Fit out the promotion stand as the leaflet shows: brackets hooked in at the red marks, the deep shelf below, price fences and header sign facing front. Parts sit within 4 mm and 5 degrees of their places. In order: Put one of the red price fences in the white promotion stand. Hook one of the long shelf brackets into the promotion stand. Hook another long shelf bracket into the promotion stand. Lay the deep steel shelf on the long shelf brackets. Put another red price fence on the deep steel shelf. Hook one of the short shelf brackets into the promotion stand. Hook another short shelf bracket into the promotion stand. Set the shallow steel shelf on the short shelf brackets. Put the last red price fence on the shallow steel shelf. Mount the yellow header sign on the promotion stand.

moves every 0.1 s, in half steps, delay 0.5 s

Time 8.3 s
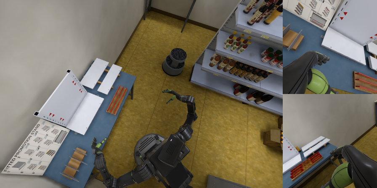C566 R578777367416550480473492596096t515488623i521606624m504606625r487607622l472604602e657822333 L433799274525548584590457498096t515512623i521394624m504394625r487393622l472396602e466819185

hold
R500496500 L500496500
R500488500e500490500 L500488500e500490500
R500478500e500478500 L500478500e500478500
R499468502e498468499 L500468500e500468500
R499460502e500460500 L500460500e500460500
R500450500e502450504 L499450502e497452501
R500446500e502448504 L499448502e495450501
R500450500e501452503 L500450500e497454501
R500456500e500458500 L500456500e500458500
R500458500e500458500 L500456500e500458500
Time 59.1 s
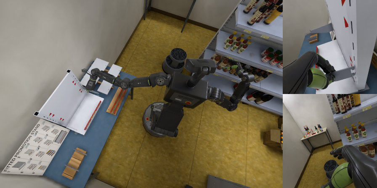C566 R710723431435550558563492577096t515488623i521606624m504606625r487607622l472604602e729769347 L390797391468595501523506597000t515459624i525449626m506446625r490457556l478458551e483754388

L496494502
L495496504
L495496504
L498496503
L498496503
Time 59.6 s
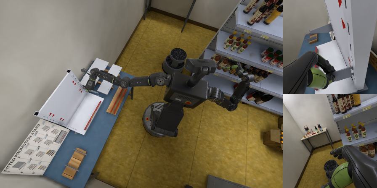C566 R710723431435550558563492577096t515488623i521606624m504606625r487607622l472604602e729769347 L389797391468595501523506597000t515460624i525449626m507447625r490457556l478458551e483753390

hold
hold
hold
hold
L502498501
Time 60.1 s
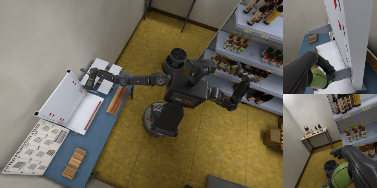C566 R710723431435550558563492577096t515488623i521606624m504606625r487607622l472604602e729769347 L387797392468595501523506597000t515460624i525449626m507447625r490457556l478458551e482749394

L502502501
L502506501
L501508503
L501506503
L502506501
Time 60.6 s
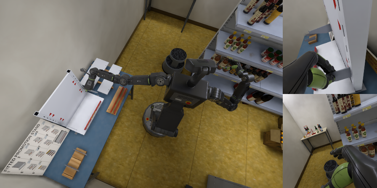C566 R710723431435550558563492577096t515488623i521606624m504606625r487607622l472604602e729769347 L387797392468595501523506597000t515460624i525449626m507447625r490457556l478458551e482749394

hold
hold
hold
L505500499
L508498498
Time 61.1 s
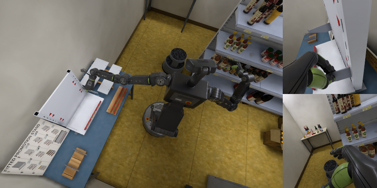C566 R711723431435550558563492577096t515488623i521606624m504606625r487607622l472604602e729769347 L387799392468595501523506597000t515460624i525449626m507447625r490457556l478458551e482748395

hold
hold
hold
hold
Rr500499500
Ri501500500m501500500r500480501l501492504
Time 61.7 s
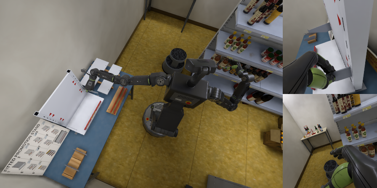C566 R710723431435550558563492577096t515488623i521606624m504606625r487607622l472604602e729769347 L387800392468595502523506597000t516460624i525448626m507447625r490457556l478458551e482751393

Ri502500500m502500500r501448487l503463506
Ri502500500r502438457l507439486
Rr502460447l506448460
Rr502487462l504475456 Lt503482493
Rr501499488l501496474
Rr500500498
Rr500500498 L504496500500500500500
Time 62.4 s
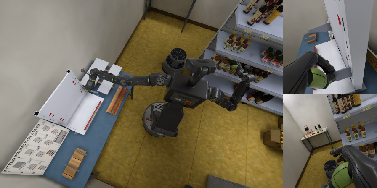C566 R710723431435550558563492577096t515488623i523605624m505606625r488566616l474578609e729769347 L387800392468595502523506597000t516460624i525448626m507447625r490457556l478458551e482751393

Rr500501497l500500498
Rr500500498
Rr500500499l500500498 L503496499
Rr500500499 Lt502484494i497509496m499509495
R504502500l500500499 L505498499t501493498i499504499m499504498
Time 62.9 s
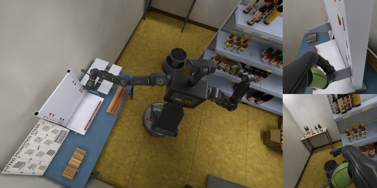C566 R710723431435550558563492577096t515488623i523606624m506606625r490540569l479539563e729769347 L387800392468595502523506597000t516460624i525448626m507447625r490457556l478458551e483751393

R506504501 Lt500501500i500499500m500499500
R506506501499502502500 L506498497t500503500i500497500m500497500
R506506501 Lt500504500i501493501m500495500
R506506501497500501500 Lt500511500i501485500m500489500r500501504l501502502
R506506501496500502500 Lt500509500i499489499m500492500l500501503
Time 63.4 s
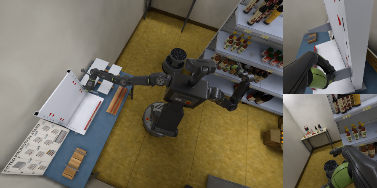C566 R710723431435550558563492577096t515488623i523606624m506606625r490540566l479539561e729769347 L387800392468595502523506597000t515460624i525448626m507447625r490457556l478458551e483751393

R505506503 Lt499506500i498495499r500502507l501502506
R508506502499502502500 L502494501l500501504
R508506502499502502500 L502486501m499500500r500500503
R508506502499502502500 L501472503r500500502l500500502
R508508502498502503500 L501450503r500500502
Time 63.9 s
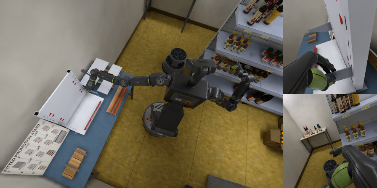C566 R711724431435550558563493577096t515488623i523606624m506606625r490540566l479539560e728770347 L388800391468595502523506597010t516466625i526440627m507440625r490458557l478458551e483752392

R508510502 L501432505t500503500i500497500m500496500
R509510501496502502500 L519438523498506499500t500512500i500487500m500487500r500500502l500500501
R511512502496502502500 L542454547499512497500i500488500
R510512503496502502500 L562480568500514496500
R510514503496502502500 L570500579501516494500
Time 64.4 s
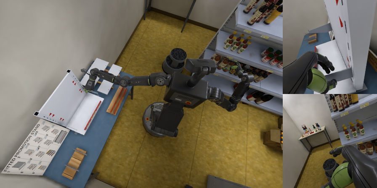C566 R713726432435550558565496576096t515488623i523606624m506606625r490540566l479539560e728771347 L388796392468595502523506597021t515472625i524435626m506436625r490459564l478460558e482750391

R511516504496504502500 L574512584501518494500e518542492
R511516504495504504500t500503501i500496501m500496500 L574514584501520494500e516534496
R512516503495504504500t500512501i500485501m500488500 L575516582501518494500
R512518503495504504500m500488500 L575518582502518492500
R512520503495504504500t500512500i501489500m500488500 L574518584502518492500
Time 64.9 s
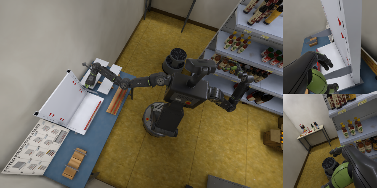C566 R714729432435549558566499575096t515488623i523606624m506606625r490540566l479539560e727772346 L395785401469595504530506595044t515483625i524423626m506423625r490459566l478460559e484755387

R514520504495504504500t500511500i501489500m500488500 L574518584502518492500
R514522504495504504500t500513500i500488500m500488500 L574518584502518492500e510514522
R512522503494504506500t500513500i500489500m501488500 L572520583502518492500e508510526
R512520503494504506500t500511500m501488500 L572520583502518492500e510510531
R512522503495504504500t500509500i500495500m500495500 L573518586502520492500e505502531
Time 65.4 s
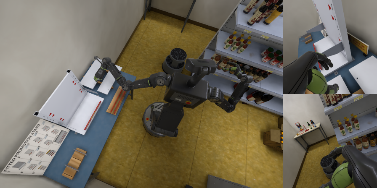C566 R717734433435550558569505573079t515499624i523591625m506595625r490540566l479539560e725773345 L416789425476597509547503588046t515484625i524423626m506423625r490459566l478460559e489766389

R512522503495504504500t500502500i500495500m500495500 L575518582502520492500e491484523
R512522503495504504500t500503500 L577518579502518489500e487474523
R511520502495504504500t500506499i500496499m500495499l500501499 L581518572502518489500e490478525
R511520502495504504500t500501500i500499500m500499500 L584516570503518490500e496482528
R512522503494504506500t499500500i500501500 L588516563503518490500e500488528
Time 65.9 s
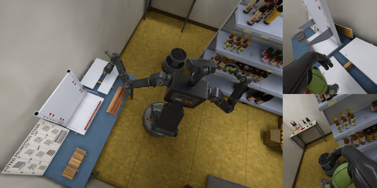C566 R720739434435549558571511570046t515516624i524577626m507577625r490540566l479539560e724775344 L434794445483598513559500581046t515484625i524423626m506423625r490459566l478460559e491769394

R512520503494504506500t500498500 L593514559503520490500e503490527
R511520502495504504500 L597514552504520489500e505494528
R511520502495504504500 L599512548504518489500e506496529
R511522502495506504500 L601512545504518489500e508498530
R511522502495506504500 L604512539504518489500e511500532
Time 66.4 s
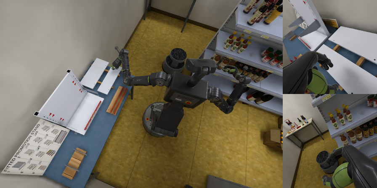C566 R723745435435549558573517566034t515522624i524571625m506571625r490540566l478539559e722777343 L457800467493598516573494568046t515484625i524423626m506423625r490459566l478460559e490763403

R511522502495504504500 L605512535504518489500e514504531
R510520503495504504500 L605510531504518489500e516506532
R508520502495504504500 L605510526504518489500e519508532
R509520501495506504500 L609510524504518489500e522510534
R509520501495506504500 L608508521504518489500e524510535
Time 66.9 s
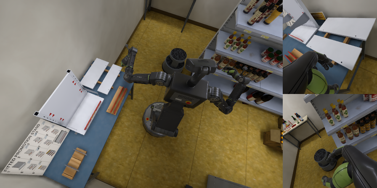C566 R726751436436549559575524562036t515521624i524572625m507572625r490540566l478539559e721778342 L483804480504598519582485555046t515484625i524423626m506423625r490459566l478460559e492763411

R508522502494504506500 L606508517503518488500e528512535
R508522502494504506500 L608508514503516488500e531516534
R509520501495504504500 L607506511504516489500e536518534
R509522501495504504500 L609506507504516489500e539520532
R506520501495504504500 L610506506504516489500e544520532
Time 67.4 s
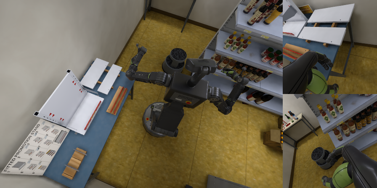C566 R728757437436549559576529558036t515521624i524573625m507572625r490540566l478539559e720779341 L512807487516596520588476540046t515484625i524423626m506423625r490459566l478460559e497765420

R506520501495506504500 L608506505503516488500e546520531
R506522501495506504500 L606504504503516488500e550522529
R506522501495504504500 L606504501503514488500e554524527
R506520501495504504500 L605504498504514489500
R504518500495504504500 L606504497504514489500
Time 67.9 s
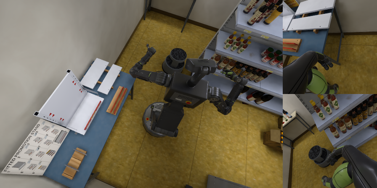C566 R731763438436549559576536553036t515521624i524573625m507572625r490540566l478539559e719780341 L542809491529594520591467526046t515484625i524423626m506423625r490459566l478460559e507770429

R504520500495504504500 L606504497503514488500
R504520500495506504500 L607504495503514488500
R503518502496506502500 L608504493504514489500
R503518502496504502500 L606504492504514489500e563512515
R503516502495504504500 L604502491503514488500e561508514
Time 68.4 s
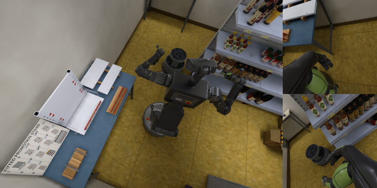C566 R733769439436549560577542548036t515521624i524573625m507572625r490540566l478539559e718781341 L571810491541589518589457512046t515484625i524423626m506423625r490459566l478460559e523776437

R502514501 L604502491504514486500e565508512
R502514501496504502500 L605502489504512486500e567508509
R500514500496504502500 L606502488503512488500e570504506
R500510500 L605502487503512488500e570500503
R500510500499502502500 L605502487503514488500e568498502
